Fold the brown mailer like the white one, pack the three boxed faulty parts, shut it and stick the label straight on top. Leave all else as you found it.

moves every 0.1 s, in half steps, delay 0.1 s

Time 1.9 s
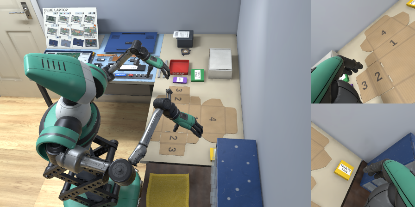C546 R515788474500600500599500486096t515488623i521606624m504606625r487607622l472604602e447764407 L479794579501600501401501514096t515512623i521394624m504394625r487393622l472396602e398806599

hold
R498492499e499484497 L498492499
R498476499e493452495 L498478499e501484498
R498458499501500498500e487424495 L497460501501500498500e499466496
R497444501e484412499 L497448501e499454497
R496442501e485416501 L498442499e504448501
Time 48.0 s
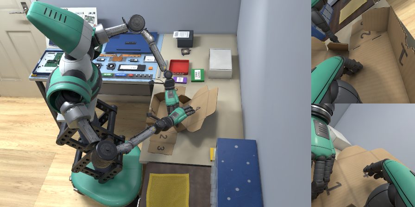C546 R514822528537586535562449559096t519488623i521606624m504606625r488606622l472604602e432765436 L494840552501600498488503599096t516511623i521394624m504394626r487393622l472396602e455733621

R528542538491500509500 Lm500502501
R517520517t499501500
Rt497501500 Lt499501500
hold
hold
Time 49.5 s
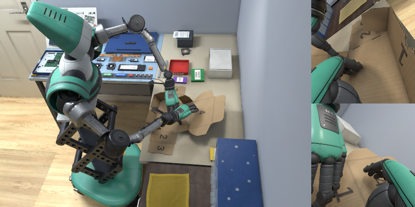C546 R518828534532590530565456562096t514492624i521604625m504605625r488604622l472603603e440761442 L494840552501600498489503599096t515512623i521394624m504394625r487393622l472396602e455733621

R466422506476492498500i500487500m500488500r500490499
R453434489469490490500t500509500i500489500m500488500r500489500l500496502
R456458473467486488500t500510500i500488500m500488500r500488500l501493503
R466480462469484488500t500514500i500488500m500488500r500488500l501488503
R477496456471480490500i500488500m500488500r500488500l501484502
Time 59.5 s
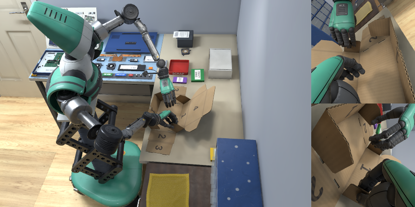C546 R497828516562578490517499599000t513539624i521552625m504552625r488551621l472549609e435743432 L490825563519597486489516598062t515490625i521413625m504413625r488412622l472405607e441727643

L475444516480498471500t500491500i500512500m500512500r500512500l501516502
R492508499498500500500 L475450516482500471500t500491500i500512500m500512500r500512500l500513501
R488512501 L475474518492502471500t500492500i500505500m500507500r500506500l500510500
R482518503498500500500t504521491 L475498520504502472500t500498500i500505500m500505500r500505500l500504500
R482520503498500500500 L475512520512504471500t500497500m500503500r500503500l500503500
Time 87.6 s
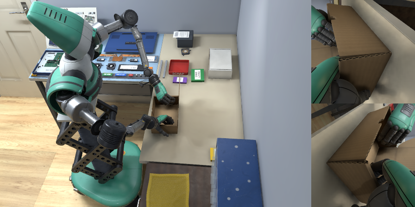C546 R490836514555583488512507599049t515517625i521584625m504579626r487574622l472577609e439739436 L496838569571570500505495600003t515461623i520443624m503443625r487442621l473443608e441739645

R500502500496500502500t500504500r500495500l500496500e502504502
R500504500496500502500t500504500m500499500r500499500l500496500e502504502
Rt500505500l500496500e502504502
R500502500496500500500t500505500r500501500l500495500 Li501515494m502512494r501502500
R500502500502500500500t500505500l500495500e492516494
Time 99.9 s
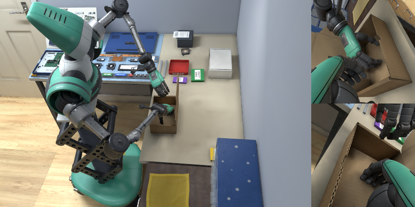C546 R486839539500600501532499595057t515511624i521583625m504582625r487582622l473585609e436774446 L484818572536593501479507598048t515485625i521422625m504423625r487422621l473420609e429724654

L507486518484482527500e481500515
Rt498502500m500502502 L511494521482482525500e477522523
L513498521480482525500e470548530
Ri500505500 L513500523478482525500e466560528
Rt499503500i500505499m500502501 L516498529474478530500e462566528
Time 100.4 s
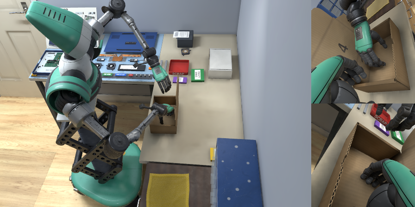C546 R486839539501600501532498595059t515510624i521588626m504581625r487582622l473585609e436774446 L484815577515598490462515591048t515485625i521422625m504423625r487422621l473420609e422732660

Rt500509500i500497500m500500501 L524494538470472536500e462556524
Rt501515499i500491500m500498500 L523496542467468542500e471542516
Rt501521497i500487500m500496500 L524494540467466542500
L524494538465466542500
Rt501510499m500498500 L522494537465468542500
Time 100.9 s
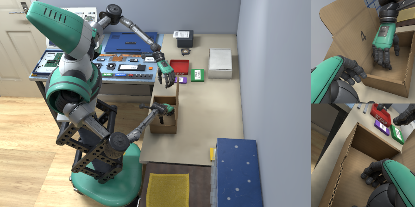C546 R487839540501600502531498595040t516527623i521585625m504579625r487582622l473585609e436774447 L489813586487591461431520570048t515485625i521422625m504423625r487422621l473420609e416742663

Rt499487502i500494500m500500501r500498500l500497500 L520494537465468544500e490522503
Rt499482502i500497500m500505501r500501500l500499500 L520492535465466542500e486532503
Rt499482501r500501500l500501500 L520492535465466542500e484534503
Rt499482501m500506501l500502500 L522492535467468542500e486530501
Rt499484501m500506501 L530494526470472538500e502528494
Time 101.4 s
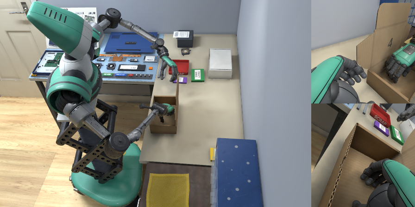C546 R487839540500600502532498595051t515517623i521585625m504580624r487583622l473585609e436774447 L493810595473565430409507542048t515485625i521422625m504423625r487422621l473420609e413749664

Rt499486501i499495501m500506502 L543496513474476530500e513530489
Rt499488501m500506502 L565498490485486519500e538538474
Rm500506501 L582504467e557548459
Rt500497500i500495500m500506501 L562504440e547546461
Rt501505500i500494500 L521504423500498500500e517536477
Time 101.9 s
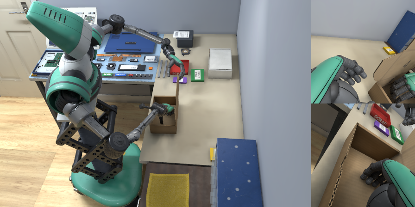C546 R486839540500600502532498595065t514503625i521584626m504582625r487583622l473585609e436774446 L508809590471552419405497532048t515485625i521422625m504422625r487422621l473420609e422759657

Rt501506500 L498500440e499520492
Rt500508500i499493500
Rt500509500 L500500496
Rt501509500i500492500
Rt501509500i500491500m500504502 L502502500
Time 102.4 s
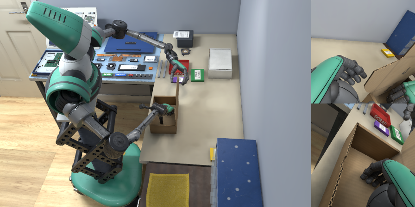C546 R486839540500600502532498595062t515507624i521585626m504583625r487583622l473585609e436774446 L507809583472552419405497531048t515485625i521422625m504422625r487422621l473420609e422762656

Rt501509500
Ri500491499 L492504499500500494500
Rt500506499 L466510502499500482500
Rm499502501 L444514504498500472500e434518528
Ri500503500 L436516504498500472500e426522525
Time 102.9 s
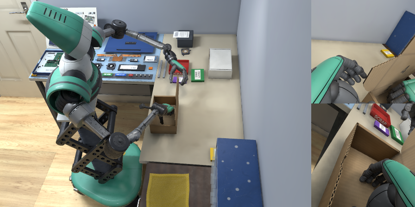C546 R487839539501600502531498595052t515513624i521576625m504585625r487583622l473585609e436774446 L501811583479554419405508530048t515485625i521421625m504422625r487422621l473420609e415763659

Rt500503500i500506501m499500502 L438518498499500478500i500501500e435520518
Ri500507501 L447518487499500488500i500503500e453514511
Rt500502500i500506500m499499502 L453516475e466514506
Rt500501500i500506500 L458514461i500505500e478512503
Rt500500501i500505500m500499502 L465512450i500506500
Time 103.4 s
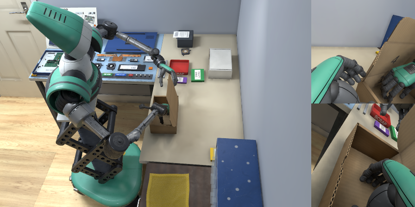C546 R486839540501600502531498595054t515514624i521581625m504584625r487583622l473585609e436774446 L489814580485556418406519530049t515485625i521419626m504422625r487422621l473420609e403767662

Ri500501500m500499502 L477508444
Rt500500501i500499500m500499502 L489504447i500505499
L501500458
Rt500499500m500499501 L502500476i500499500
Ri500499500 L490504505
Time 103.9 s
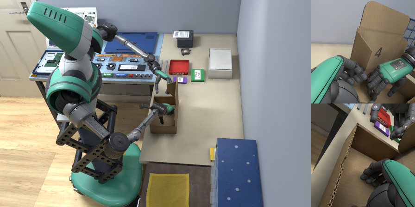C546 R487839540501600501531498595055t515513625i521583625m504583626r487583622l473585609e436774446 L485815568485555418406518530045t515485625i521427625m504422625r487422621l473420609e405769661

Rt500498500m500498501 L476510533i500497501
L464516560i500497500e447490517
L464514564i500497500e445492515
Rt500498500 L477510541e465496508
Rt500497500
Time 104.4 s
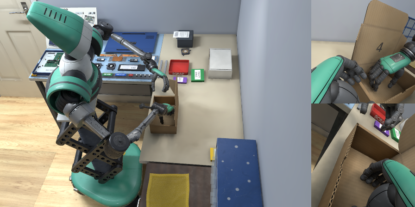C546 R487839540501600501531498595055t515513625i521582625m504583625r487583622l473585609e436774447 L478818579485556418406518530047t515485625i521422625m504422625r487422621l473420609e395767664

hold
hold
Rt500497500m499498501
Rt499496500 L502500500502500500500t500501500i500499500m500498500r500498500l500498500
R495516490494502496500 L496496496516506495500t500507500i500493500m500492500r500493500l500494501
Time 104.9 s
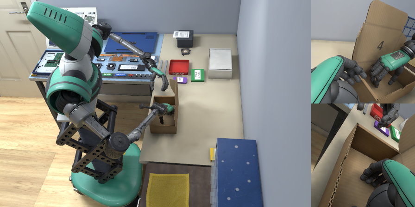C546 R487839540501600501531498595055t515513624i521582625m504583625r487583622l473585609e436774447 L477818579485556419407518530048t515485625i521422625m504422625r487421621l473420609e395767664

R491508491491504485500m500498501 L487490487535512490500t500511500i500489500m500488500r500489500l500492500
R491500491487504479500t500496500 L483486485545516485500
R490492493487502477500t500499500 L479484485547518483500
R492486498489502477500t501501500 L479484485549518483500r500498500
R492482503489502477500t501502500m500501499 L477486485549518483500
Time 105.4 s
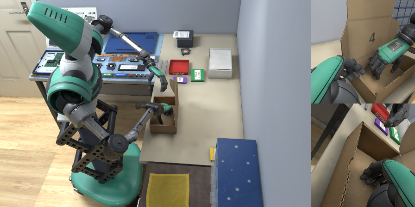C546 R485838539516599494533500594058t514509624i521583625m504581626r487583622l473585609e434774444 L473817577484580443413516547070t515495625i521411625m503411625r487411621l473412609e399756667

R492480503490504475500 L477488485549516483500
R492480503492502475500 L479492485549516483500
R494482502492502475500t500501500 L479492483549516483500
R492482499491504477500t500502500i500498500m500498500r500498500l500498500 L481492481547518483500
R479460487493518482500i500499500m500499500r500495500l500495500 L494494472537522480500
